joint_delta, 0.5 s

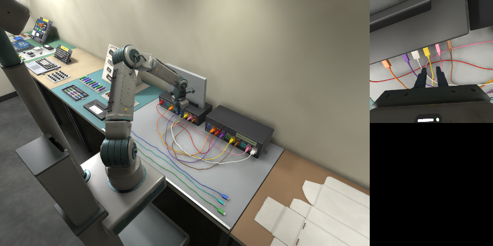R joints -41 47 -38 100 39 47 -2, 572 133 89, 1 1 -100, -23 -97 -1, 24. Torso joints 542. Base. Camera -180 -532 890, 58 49 -66, 64 -77 -1

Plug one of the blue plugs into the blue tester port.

R557440456658547436480500 B500500500
